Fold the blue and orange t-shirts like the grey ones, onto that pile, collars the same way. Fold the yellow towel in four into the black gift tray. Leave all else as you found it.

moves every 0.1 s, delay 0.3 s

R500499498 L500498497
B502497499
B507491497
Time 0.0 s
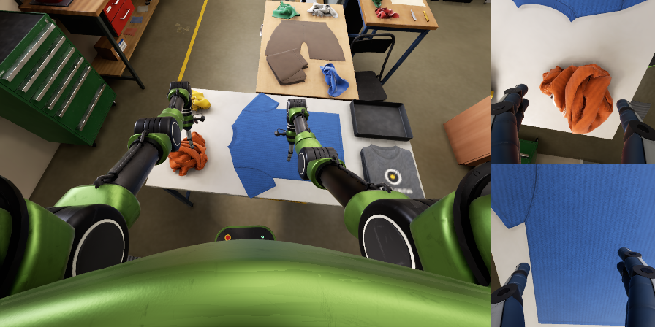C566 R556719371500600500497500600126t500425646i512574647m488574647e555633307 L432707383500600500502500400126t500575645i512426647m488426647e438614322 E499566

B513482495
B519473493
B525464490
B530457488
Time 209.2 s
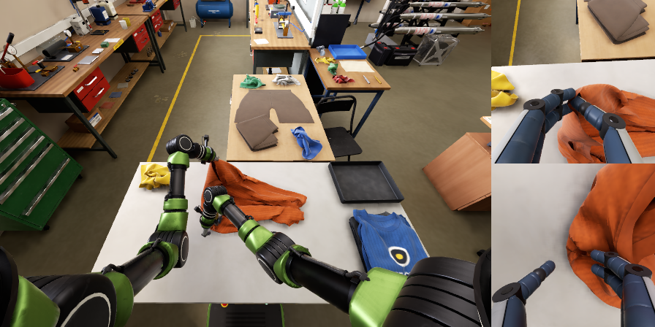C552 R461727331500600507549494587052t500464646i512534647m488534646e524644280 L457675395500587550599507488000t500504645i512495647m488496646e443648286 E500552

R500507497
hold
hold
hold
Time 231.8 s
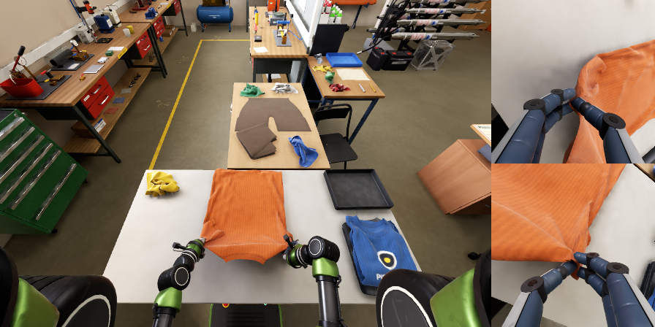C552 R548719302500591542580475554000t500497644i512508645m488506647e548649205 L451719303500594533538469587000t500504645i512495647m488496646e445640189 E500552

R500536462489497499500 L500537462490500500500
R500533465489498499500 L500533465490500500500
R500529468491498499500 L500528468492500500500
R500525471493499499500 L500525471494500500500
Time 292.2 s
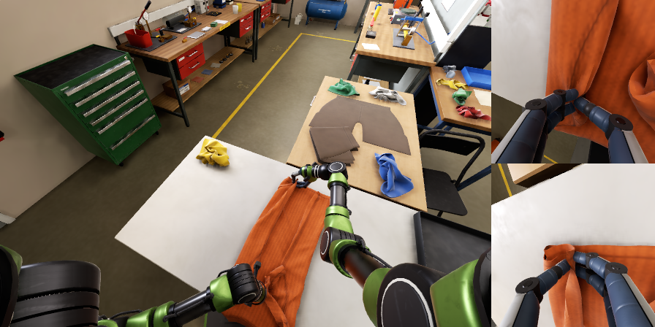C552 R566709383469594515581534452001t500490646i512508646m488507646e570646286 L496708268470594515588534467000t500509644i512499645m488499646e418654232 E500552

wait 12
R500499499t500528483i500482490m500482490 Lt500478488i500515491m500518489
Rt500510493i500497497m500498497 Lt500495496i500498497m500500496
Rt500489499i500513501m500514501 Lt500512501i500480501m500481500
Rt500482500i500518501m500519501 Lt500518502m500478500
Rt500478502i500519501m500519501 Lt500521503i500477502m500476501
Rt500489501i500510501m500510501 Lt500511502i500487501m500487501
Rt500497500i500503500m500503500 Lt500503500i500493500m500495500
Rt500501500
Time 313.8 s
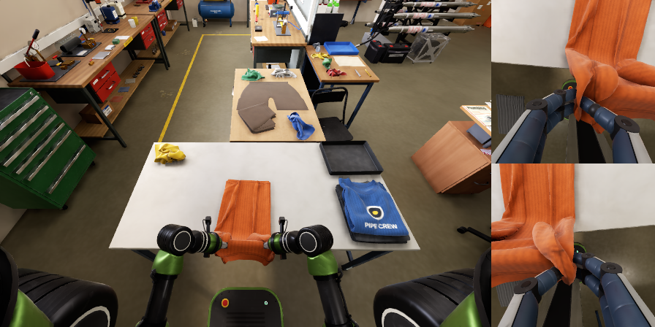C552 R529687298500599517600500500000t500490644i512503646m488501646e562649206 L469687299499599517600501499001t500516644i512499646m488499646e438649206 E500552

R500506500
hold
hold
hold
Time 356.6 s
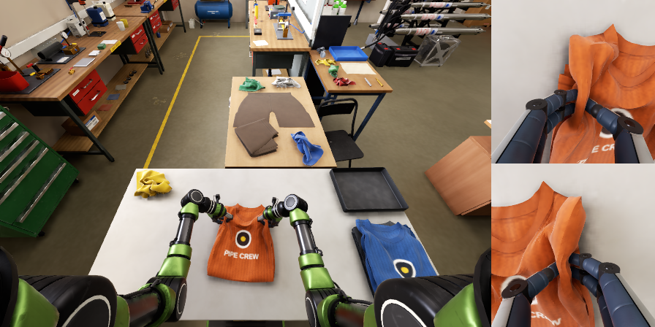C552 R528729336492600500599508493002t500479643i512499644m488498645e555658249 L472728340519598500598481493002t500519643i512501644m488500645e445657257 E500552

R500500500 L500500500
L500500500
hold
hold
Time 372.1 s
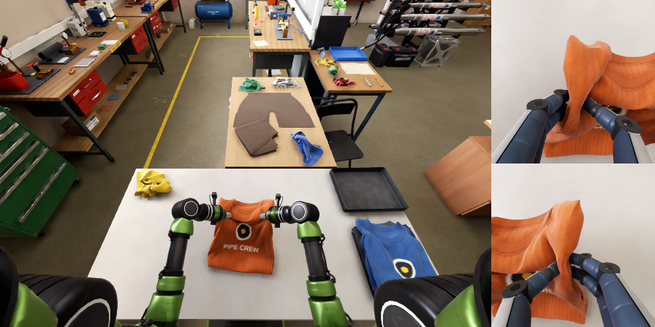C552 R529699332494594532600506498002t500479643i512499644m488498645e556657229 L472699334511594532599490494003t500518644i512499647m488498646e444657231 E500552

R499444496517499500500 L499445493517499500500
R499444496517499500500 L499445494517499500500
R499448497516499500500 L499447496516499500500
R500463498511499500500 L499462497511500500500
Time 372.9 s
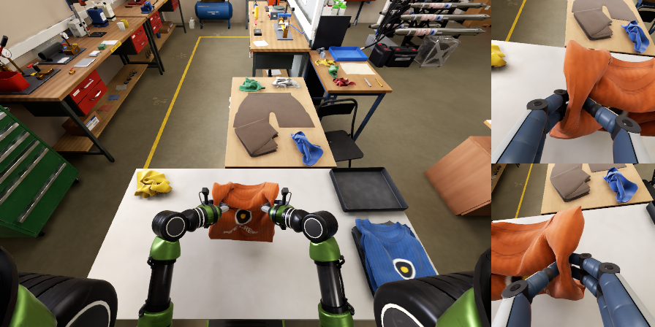C552 R528663331494575566600505504002t500479643i512499644m488498645e558653215 L472663331509575566600493493003t500518644i512499647m488498646e442654215 E500552

hold
hold
hold
hold
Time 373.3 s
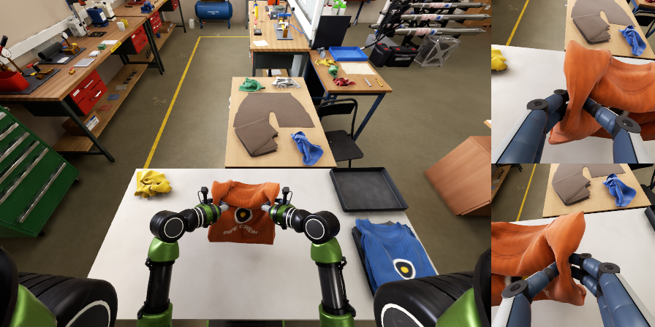C552 R528662331494574567600505504002t500479643i512499644m488498645e558653214 L472662331510574566600493493003t500518644i512499647m488498646e442654215 E500552

hold
hold
hold
hold
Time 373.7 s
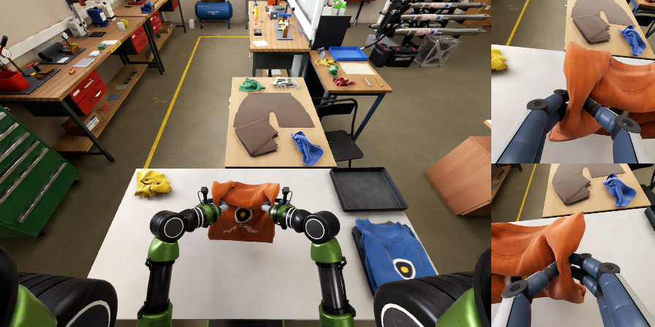C552 R528662331494574567600505504002t500479643i512499644m488498645e558653215 L472662331510574566600493493003t500518644i512499647m488498646e442654215 E500552

hold
hold
hold
hold
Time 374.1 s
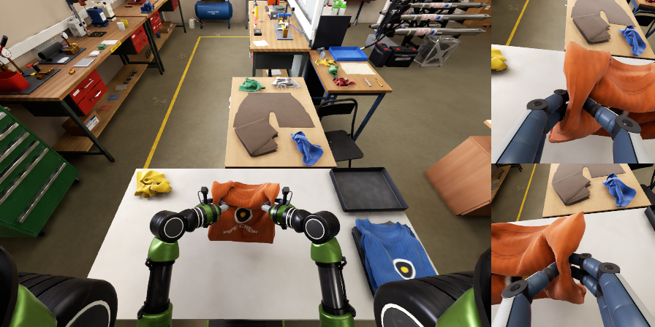C552 R528662331494574567600505504002t500479643i512499644m488498645e558653215 L472662331510574566600493493003t500518644i512499647m488498646e442654215 E500552

hold
hold
hold
hold
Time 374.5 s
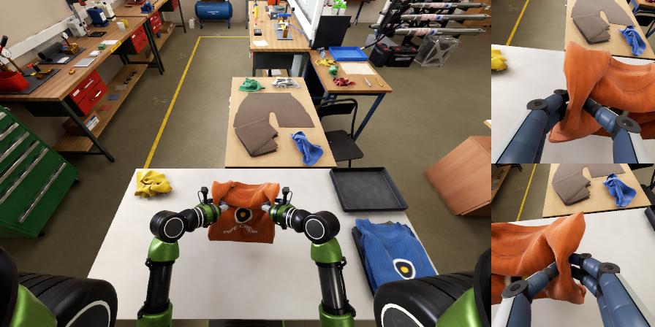C552 R528662331494574567600505504002t500479643i512499644m488498645e558653215 L472662331510574566600493493003t500518644i512499647m488498646e442654215 E500552

hold
hold
hold
hold
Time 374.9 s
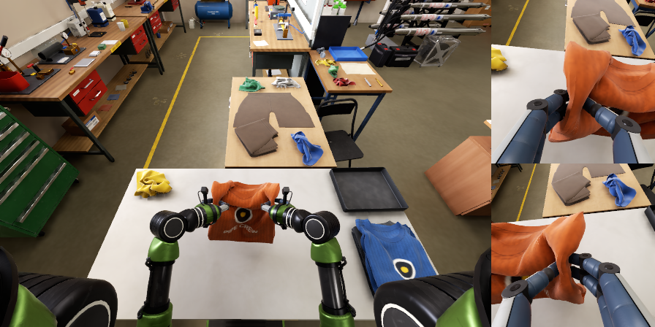C552 R528662331494574567600505504002t500479643i512499644m488498645e558653215 L472662331510574566600493493003t500518644i512499647m488498646e442654215 E500552

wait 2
R500499499 L500499499
R500495499e500496499 L500495499e500496499
R500488499e500489499 L500488499e500488499
R500479499e500480500 L500479499e500480499
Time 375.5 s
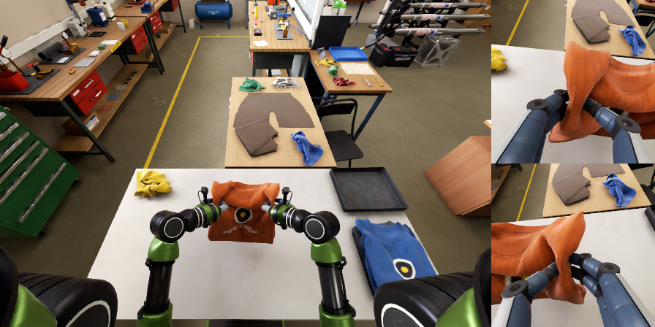C552 R528662331494574567600505504002t500479643i512499644m488498645e558653215 L472662331510574566600493493003t500518644i512499647m488498646e442654215 E500552

R500471499e500475501 L500471499e500475501
R500467499e500473502 L500467499e500473502
R500467499e500473502 L500468499e500473501
R500470499e500473501 L500470499e500473500
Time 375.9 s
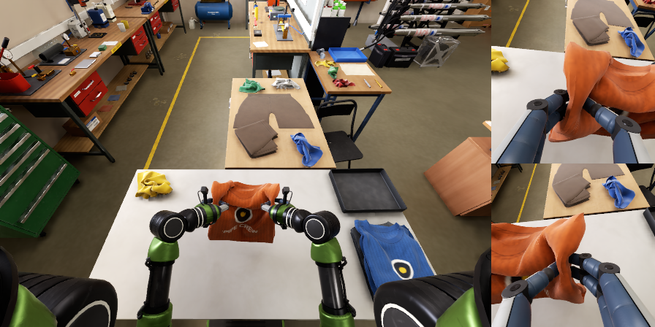C552 R528662331494574567600505504002t500479643i512499644m488498645e558655215 L472662331510574566600493493003t500518644i512499647m488498646e442655215 E500552

R500471499e500473500 L500471499e500473500
R500473499e500473500 L500472499e500473500
R500477499e500472498 L500477499e500472498
R500485499e501477497 L500485499e500477496
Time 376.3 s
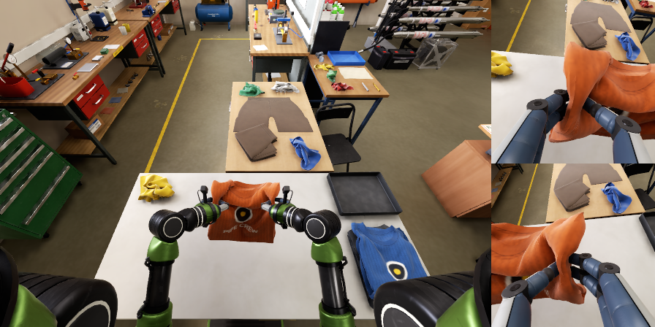C552 R528660330494574567600505504002t500479643i512499644m488498645e558655215 L472661331510574566600493493003t500518644i512499647m488498646e442655215 E500552

hold
R500497499
hold
L500498500
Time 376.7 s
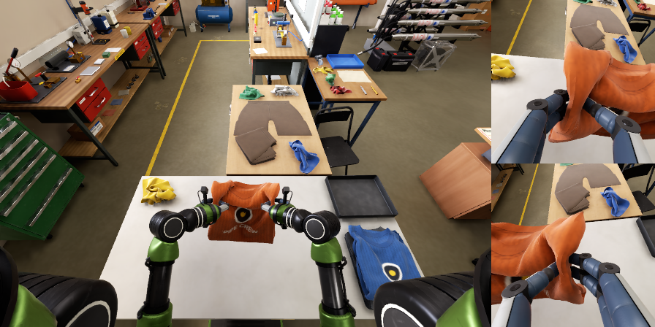C552 R528662330494574566600505504002t500479643i512499644m488498645e558654215 L472662331510574566600493493003t500518644i512499647m488498646e442654215 E500552

hold
hold
hold
hold
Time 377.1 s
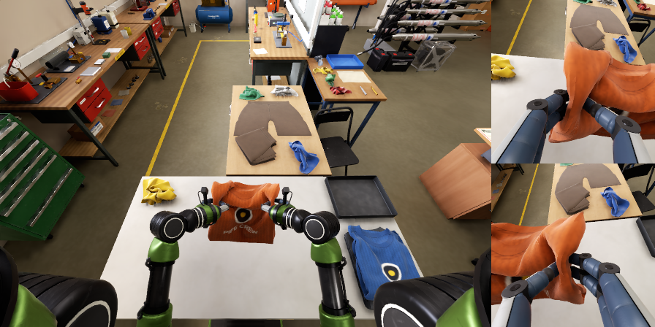C552 R528662330494574567600505504002t500479643i512499644m488498645e558653214 L472663331510574566600493493003t500518644i512499647m488498646e442653215 E500552

B499498500
B498494500
B496489500
B493483500
B490477500
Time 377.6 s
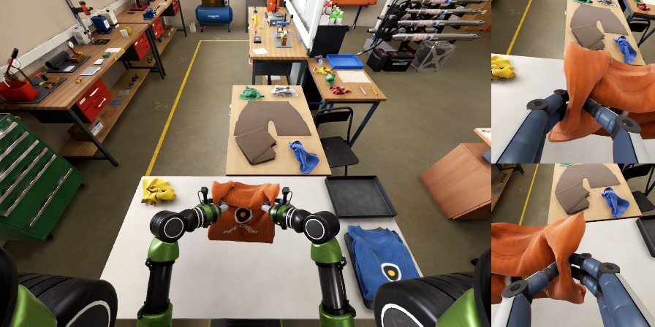C552 R528662330494574567600505504002t500479643i512499644m488498645e559653214 L472662331510574566600493493003t500518644i512499647m488498646e443654215 E500552

B488471501
B486466501
B484462500
B482457500
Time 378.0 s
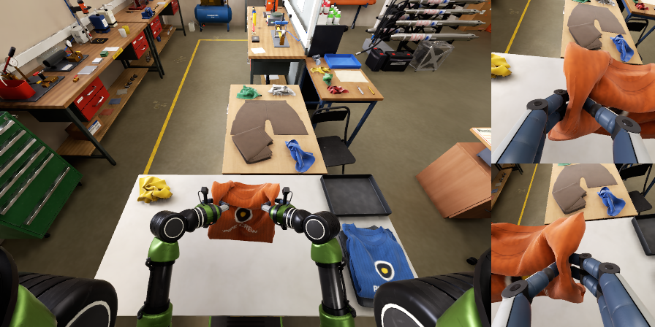C552 R529662330494574566600505504002t500479643i512499644m488498645e558653214 L472662331510574566600493493003t500518644i512499647m488498646e442653215 E500552

B481453501
B479449501
B478445500
B476441500
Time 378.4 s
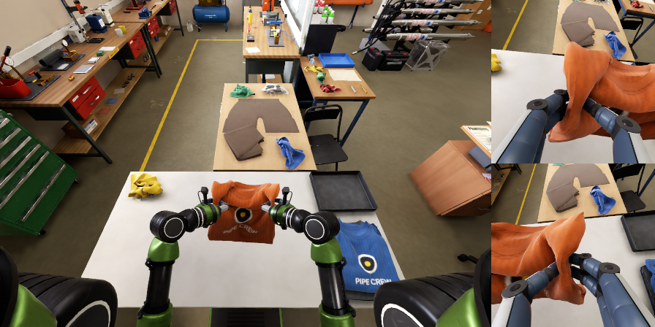C552 R528662330494574567600505504002t500479643i512499644m488498645e556653215 L472662331510574566600493493003t500518644i512499647m488498646e440654216 E500552

B475439501
B474437501
B474435501
B473433501
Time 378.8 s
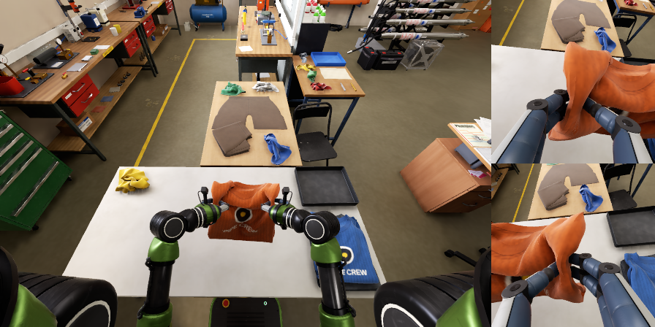C552 R528662330494574566600505504002t500479643i512499644m488498645e556653216 L472662331510574566600493493003t500518644i512499647m488498646e439654216 E500552

B472433501
B472433501
B473433501
B473433501
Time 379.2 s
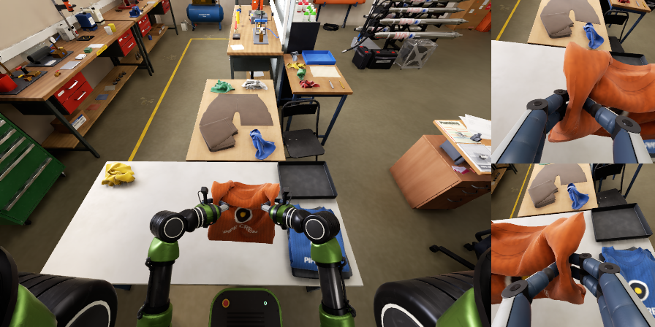C552 R528662330494574567600505504002t500479643i512499644m488498645e555653216 L472662331510574566600493493003t500518644i512499647m488498646e439654216 E500552

B473434500
B473436500
B475438501
B476441501
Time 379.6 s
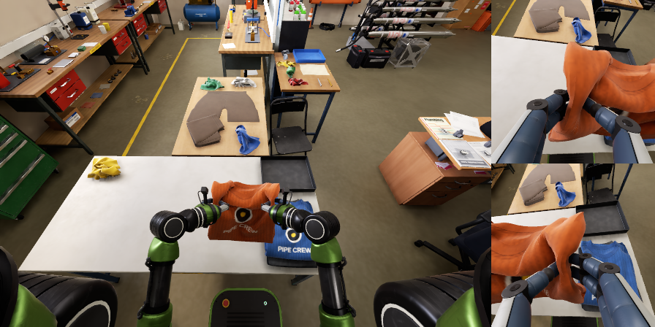C552 R528662331494574567600505504002t500479643i512499644m488498645e555653216 L472662331510574566600493493003t500518644i512499647m488498646e438654217 E500552

B477444501
B478447501
B480451500
B482455500
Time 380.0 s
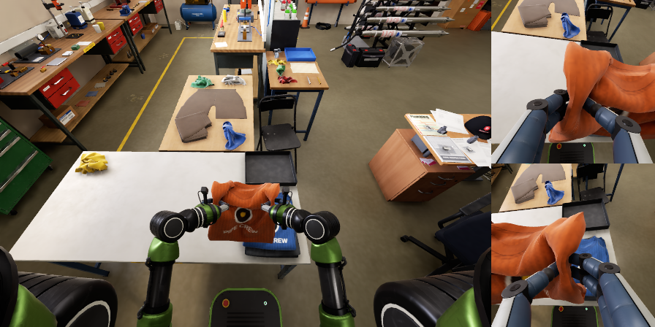C552 R528662331493574567600505504002t500479643i512499644m488498645e555653216 L471662331509574566600493493003t500518644i512499647m488498646e438654216 E500552

B484460501
B485464501
B487470500
B490475500
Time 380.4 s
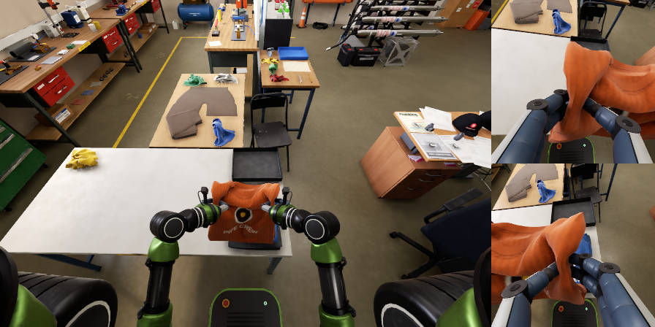C552 R528662331493574567600505504002t500479643i512499644m488498645e555653216 L471662331509574566600493493003t500518644i512499647m488498646e439654216 E500552

B492480500
B494486500
B497492500
hold
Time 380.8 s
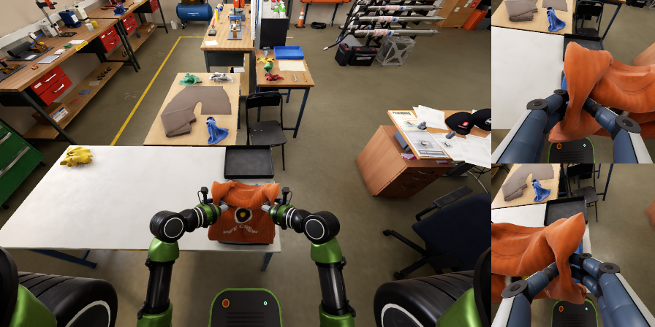C552 R527662331493574567600505504002t500479643i512499644m488498645e556653215 L471662331509574567600493493003t500518644i512499647m488498646e440654216 E500552

hold
hold
hold
hold
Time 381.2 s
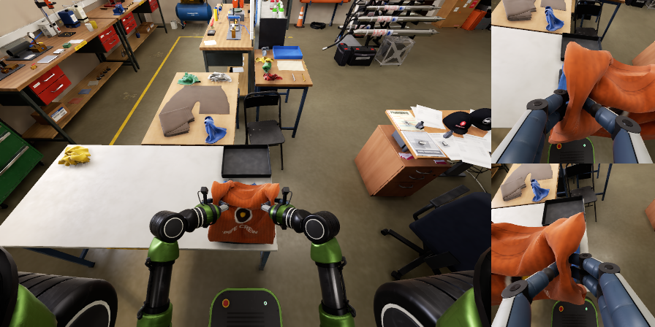C552 R527662331493574567600505504002t500479643i512499644m488498645e558653215 L471662331509574566600493493003t500518644i512499647m488498646e442654215 E500552

hold
hold
hold
hold
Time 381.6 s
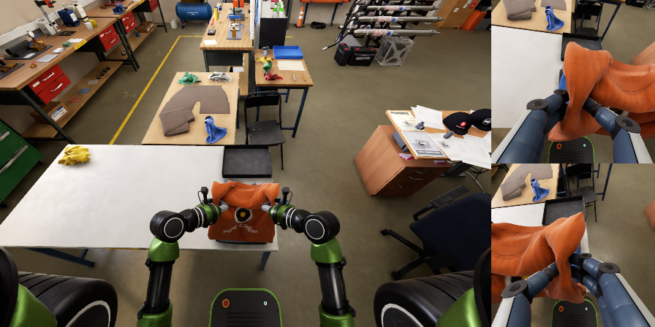C552 R528662331494574567600505504002t500479643i512499644m488498645e558653215 L472662331510574566600493493003t500518644i512499647m488498646e442654215 E500552

hold
hold
hold
hold
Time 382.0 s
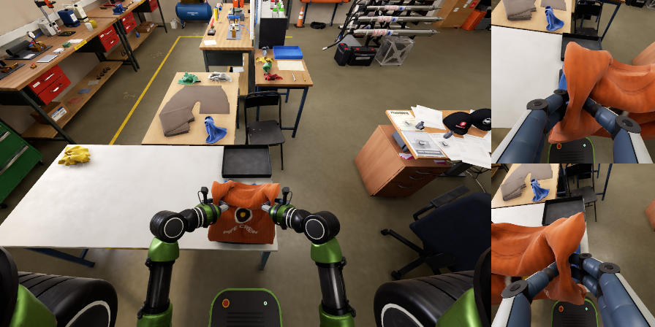C552 R528662331494574567600505504002t500479643i512499644m488498645e558653214 L472662331510574566600493493003t500518644i512499647m488498646e442654215 E500552

hold
hold
hold
hold
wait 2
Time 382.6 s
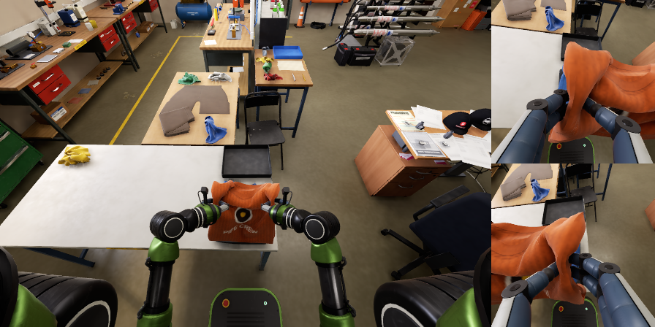C552 R528662331494574567600505504002t500479643i512499644m488498645e558653214 L472662331510574566600493493003t500518644i512499647m488498646e442654215 E500552

hold
R498512506 L498511505
R496524512 L495523511500499500500
R495533518500499500500 L494533516
R496536521 L494536519
R497537522500499501500 L496536520500499501500
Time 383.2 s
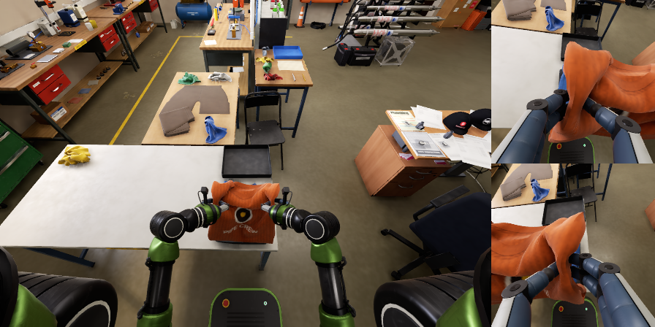C552 R528663331494574567600505504002t500479643i512499644m488498645e558654215 L472663331510574566600493493003t500518644i512499647m488498646e442654215 E500552

R498536522 L497536521
R498536522498499501500 L498536521498499500500
R499535523497499500500 L498535522497500500500
R500535523496500500500 L499534523496500500500
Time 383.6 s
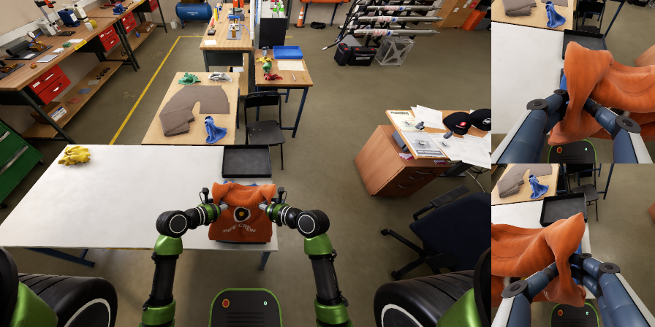C552 R526674338493574566600505505002t500479643i512499644m488498645e558655218 L470674337509574566600493494003t500518644i512499647m488498646e443654217 E500552

R500534524495500500500 L499534524495500500500
R500534524495500500500 L500534524495500500500
R500533525495500500500 L500534525495500500500
R500533525495500500500 L500533525495500500500
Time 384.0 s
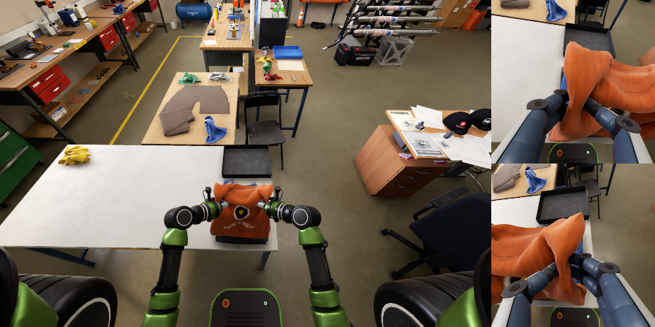C552 R526688346492577564600506506002t500479643i512499644m488498645e557657228 L469688346508577564600493495003t500518644i512499647m488498646e444657227 E500552

R499533525495500500500 L499533525495500500500
R499533525494500500500 L499532525494500500500
R499533526494500500500 L499533526494500500500
R499532526493500500500 L499532526493500500500
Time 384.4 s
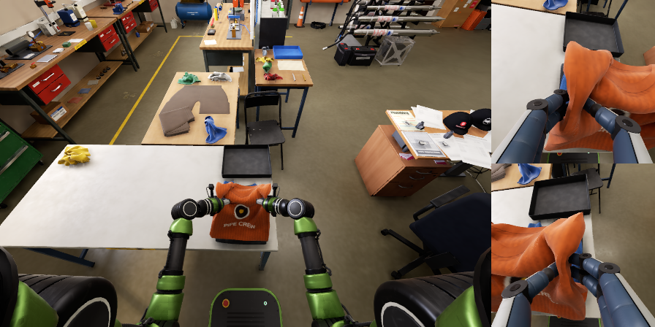C552 R526700355492580559600506505002t500479643i512499644m488498645e555658238 L469700354508580559600493496003t500518644i512499647m488498646e444658237 E500552

R500532527493500500500 L499532527493500500500
R500531527493500500500 L499531527493500500500
R500529526494500500500 L500529526494500500500
R500520518 L500520518
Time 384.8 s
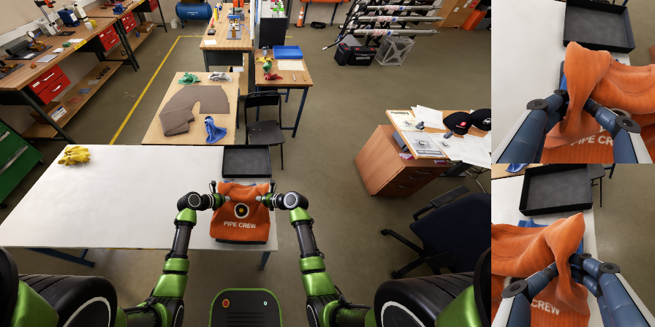C552 R525710363492584554600506505002t500479643i512499644m488498645e555658247 L469710362508584554600493496003t500518644i512499647m488498646e445658246 E500552

R500510509498500500500 L500510509498500500500
hold
hold
hold
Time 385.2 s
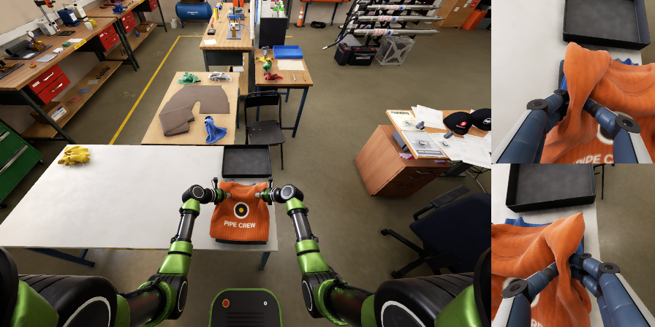C552 R525720371492588547600507504002t500479643i512499644m488498645e554656260 L469720370508588548600493497003t500518644i512499647m488498646e445657259 E500552

hold
hold
L500500500
hold
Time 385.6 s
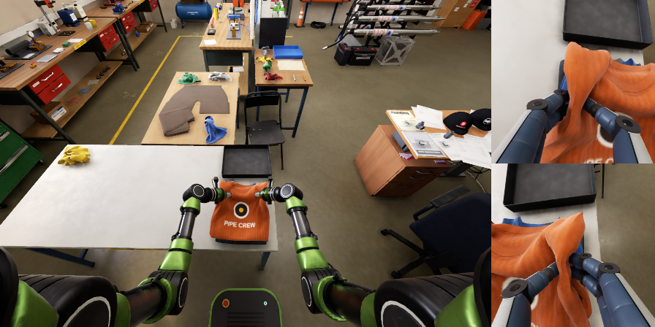C552 R525721372492588547600507504002t500479643i512499644m488498645e554656261 L469721371508588547600493497003t500518644i512499647m488498646e445656260 E500552

hold
hold
hold
hold
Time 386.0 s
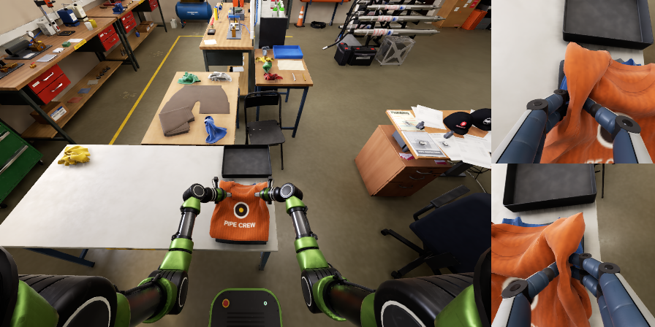C552 R525721372492588547600507504002t500479643i512499644m488498645e554656261 L469721371508588547600493497003t500518644i512499647m488498646e445656260 E500552

hold
hold
hold
hold
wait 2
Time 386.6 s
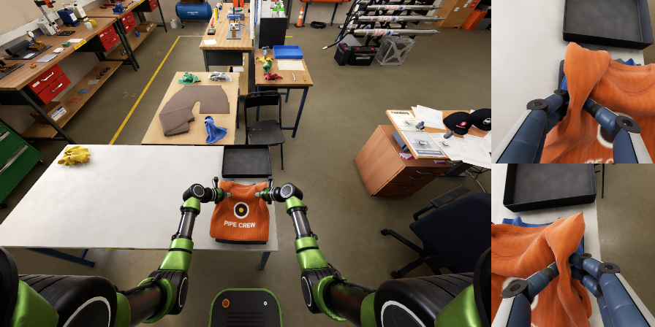C552 R525721372492588547600507504002t500479643i512499644m488498645e554656261 L469721371508588547600493497003t500518644i512499647m488498646e445656260 E500552

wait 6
R500507507499500500500 L500507507499500500500
R500515515497501500500 L501515515497500500500
R501522521496501500500 L501522522496501500500
R501525523495501500500 L501525525495501500500
R502526523494501500500 L500525525495501500500
R502525521494501500500 L500525523494501500500
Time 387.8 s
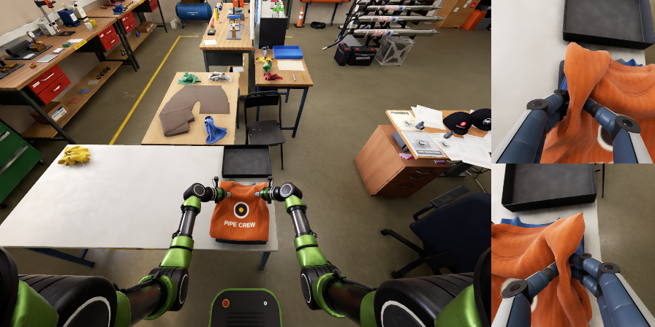C552 R525723374492588546600507504002t500479643i512499644m488498645e553655265 L469723374508588546600493497003t500518644i512499647m488498646e445656264 E500552

R502525520494501500500 L499525521493501500500
R502524517493501500500 L499524519493501500500
R502516512 L499516513
R501508506 L499508506
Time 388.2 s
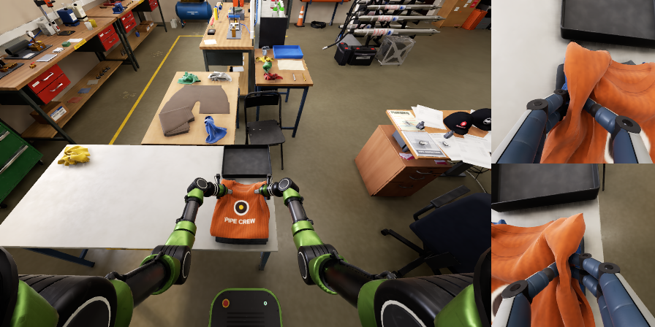C552 R526732381493591540600507503002t500479643i512499644m488498645e553651278 L469732381508591540600492496003t500518644i512499647m488498646e445651278 E500552

hold
hold
hold
hold
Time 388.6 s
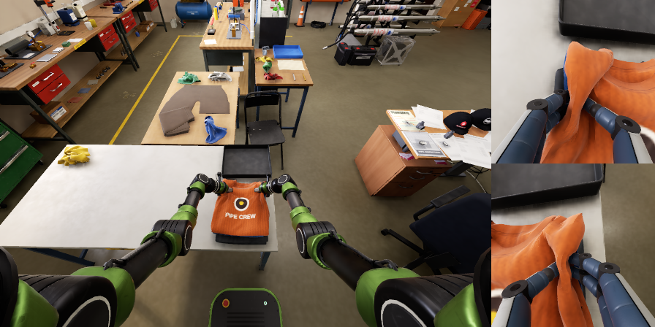C552 R526739386493594534600507501002t500479643i512499644m488498645e552644291 L469739386509594534600492496003t500518644i512499647m488498646e445643293 E500552

hold
hold
hold
hold
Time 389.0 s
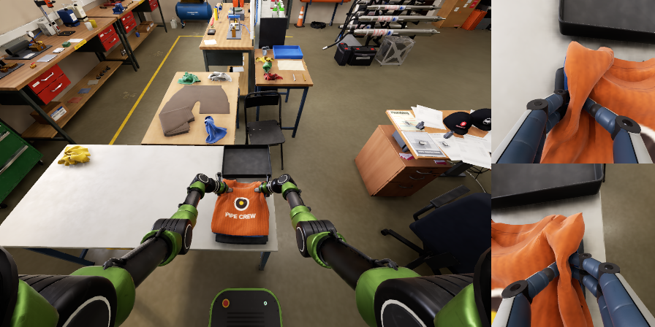C552 R526739386493594534600507501002t500479643i512499644m488498645e552644293 L469739387509593534600492496003t500518644i512499647m488498646e445643294 E500552

hold
hold
hold
hold
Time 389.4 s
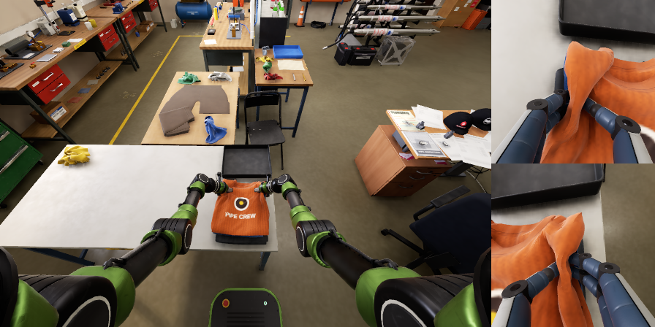C552 R526739386493594534600507501002t500479643i512499644m488498645e552644292 L469739386509594534600492496003t500518644i512499647m488498646e445643293 E500552

Rt500526488i500482489 Lt500471485i500523486m500521488
Rt500518493i500494495m500492494 Lt500481491i500511492m500510493
Rt500501499i500516501m500516500 Lt500500499i500487499m500487500
Rt500488502i500530502m500532501 Lt500514501i500476500m500473501
Rt500484502i500528502m500531501 Lt500519502i500469500m500473501
Rt500483503i500523501m500524501 Lt500518502m500478501
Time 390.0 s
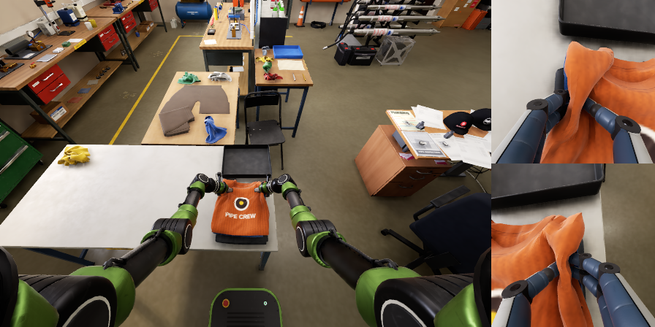C552 R526739386493594534600507501003t500480643i512500644m488500645e552644292 L469739386509594534600492496004t500518644i512498646m488496646e445643293 E500552

Rt500489501i500511500m500511500 Lt500507501i500488500m500490500
Rt500493501i500505500m500504500 Lt500501500m500497500
hold
hold
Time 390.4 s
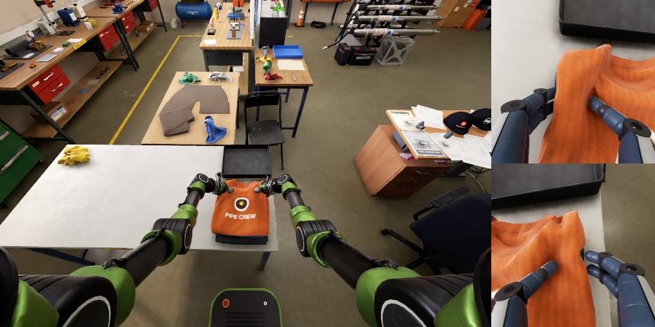C552 R526739386493594534600507501045t500467645i512528646m488530646e552644292 L469739386509594534600492496047t500534645i512470646m488470647e445643293 E500552

R501499498t500499500 L499499499
Rt500501500
R502499499 L498498499
R502499499t500502499 L498498498
R502499499t500503499 L497498498
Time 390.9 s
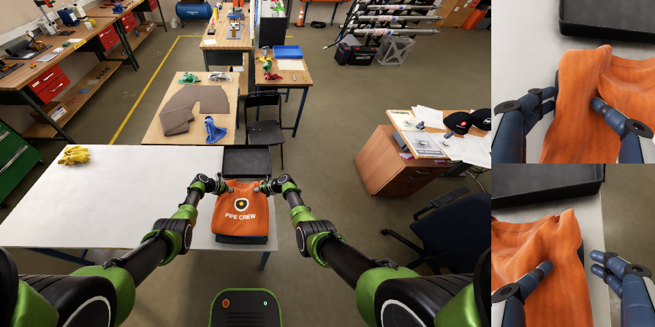C552 R526739386493594534600507501055t500461646i512533646m488533646e552644292 L468739386509594534600492496051t500535645i512467646m488467647e445643294 E500552

R502498499
R503498499t500503500 L497498499
R504498499 L497499499
R504499498 L497498499
